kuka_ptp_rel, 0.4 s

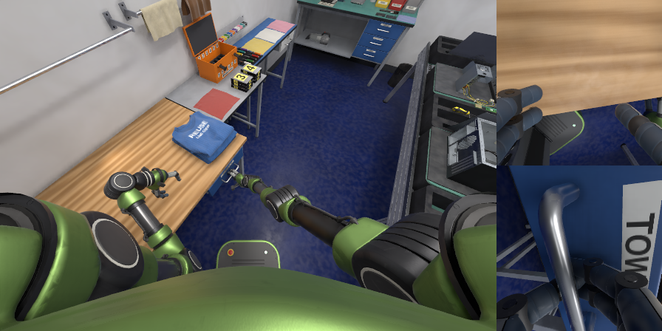R joints -27 28 18 33 -20 -49, 595 121 723, 64 70 -32, 21 24 95, 0, tips 0 -2 140, 12 -6 142, -12 -4 142. L joints 41 -8 124 50 -100 113, 400 358 965, 15 -9 -98, 74 -65 17, 69, tips 0 44 146, 12 -43 147, -12 -43 147. Torso joints 693. Base. Head 0 60. Camera 100 1 1682, 50 0 -87, 0 -100 0

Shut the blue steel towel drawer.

R: PTP_REL {A1 -0.09, A2 -5.02, A3 11.44, A4 -7.53, A5 -5.61, A6 8.19}
R: SET_thumb({thumb_x 0.0, thumb_y -0.2, thumb_z 1.1})
R: SET_index({index_x 0.0, index_y -1.0, index_z 0.3})
R: SET_middle({middle_x 0.0, middle_y -0.4, middle_z 0.6})
L: PTP_REL {A1 -0.03, A2 -0.09, A3 -0.26, A4 -0.04, A5 0.25, A6 -0.26}
L: GRIP(69.7)
SET_torso({t1 -8.3})
